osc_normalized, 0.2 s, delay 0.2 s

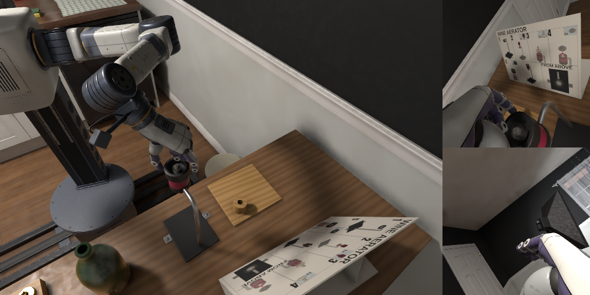R 469 90 611, 35 94 5, 84 -33 43, 96, tips 15 -12 123, 21 106 124, 4 106 125, -13 107 122, -28 104 102. L 592 475 313, 1 0 -100, -41 -91 0, 44, tips 15 -7 124, 15 -87 126, 6 -43 74, -10 -40 66, -21 -39 59. Camera 962 462 780, -64 21 -74, 29 96 2

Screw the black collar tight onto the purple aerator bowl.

[0.000, 0.000, 0.000, 0.000, 0.000, 0.000, -1.00, 0.000, 0.000, 0.000, 0.000, 0.000, 0.000, 0.000, 0.000, 0.000, 0.000, 0.000, 0.000, 0.000, 0.000, 0.000, -0.002, -0.002, 0.000, 0.000, 0.003, 0.219, 0.26, 0.000, -0.029, 0.000, 0.000, 0.052, 0.000, 0.000, 0.000, 0.000, 0.000, 0.000, 0.000, 0.000, 0.000, 0.000]
